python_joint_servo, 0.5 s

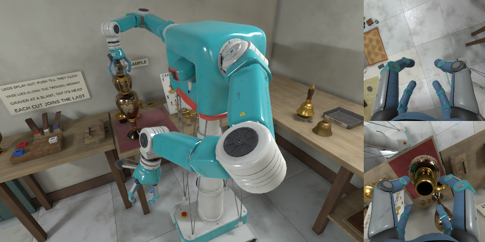R joints 70 98 -62 129 104 -85 119, 330 -374 415, 1 0 -100, 34 -94 0, 79, tips 0 -46 123, 47 0 123, 0 46 123, -46 0 123. L joints 49 68 -74 126 -135 69 14, 393 283 204, 34 -1 -94, 42 -90 16, 56, tips 0 35 123, 34 0 123, 0 -34 123, -34 0 123. Torso joints 596. Base. Camera 391 737 735, -27 -80 -53, -92 37 -9
right.servo_j([1.219, 1.705, -1.074, 2.259, 1.814, -1.490, 2.074])
right.gripper.move(0.079)
right.move_thumb(0.000, -0.046, 0.123)
right.move_index(0.047, 0.000, 0.123)
right.move_middle(0.000, 0.046, 0.123)
right.move_ring(-0.046, 0.000, 0.123)
left.servo_j([0.851, 1.184, -1.294, 2.203, -2.356, 1.200, 0.238])
left.gripper.move(0.056)
left.move_thumb(0.000, 0.035, 0.123)
left.move_index(0.034, 0.000, 0.123)
left.move_middle(0.000, -0.034, 0.123)
left.move_ring(-0.034, 0.000, 0.123)
torso.move(0.596)
base.move(0.000, 0.000, 0.000)

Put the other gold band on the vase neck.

right.servo_j([1.109, 2.120, -1.109, 2.443, 1.654, -1.256, 1.804])
right.gripper.move(0.082)
right.move_thumb(0.000, -0.048, 0.123)
right.move_index(0.048, 0.000, 0.123)
right.move_middle(0.000, 0.048, 0.123)
right.move_ring(-0.047, 0.000, 0.122)
left.servo_j([0.851, 1.183, -1.294, 2.201, -2.355, 1.199, 0.237])
